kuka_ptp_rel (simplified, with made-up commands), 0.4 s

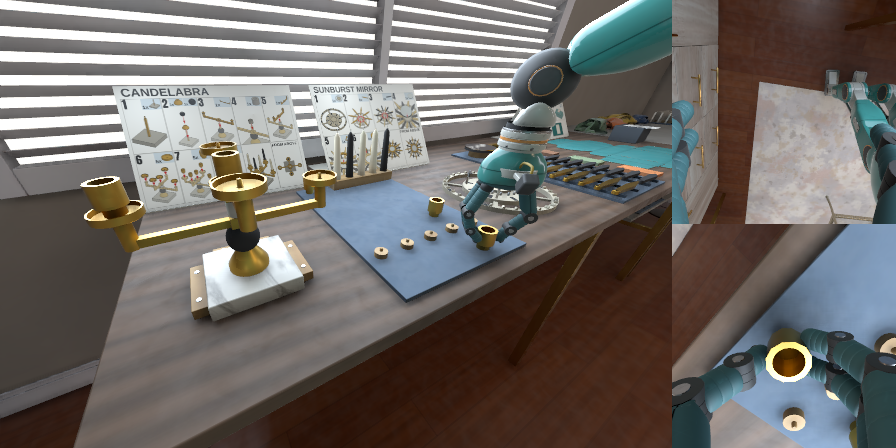R joints 40 100 -58 108 91 -56 -19, 341 -487 41, 0 1 -100, 75 66 0, 21, tips 0 -18 145, 12 20 147, -12 20 146. L joints 88 137 -54 120 -55 102 -77, 221 468 396, 0 0 -100, 0 -100 0, 126, tips 0 75 145, 12 -74 147, -12 -74 147. Torso joints 463. Base. Head -34 30. Camera 182 -51 276, 72 -48 -50, -56 -83 0

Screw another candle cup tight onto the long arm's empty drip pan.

R: PTP_REL {A1 1.82, A2 1.59, A3 1.72, A4 2.30, A5 0.98, A6 -2.75, A7 -2.38}
R: GRIP(6.4)
R: SET_thumb({thumb_x 0.0, thumb_y 1.4, thumb_z -0.5})
R: SET_index({index_x 0.0, index_y -2.0, index_z -1.1})
R: SET_middle({middle_x 0.0, middle_y -2.1, middle_z -0.9})
L: PTP_REL {A1 -0.03, A2 -0.05, A3 -0.03, A4 -0.04, A5 -0.03, A6 -0.01, A7 -0.01}
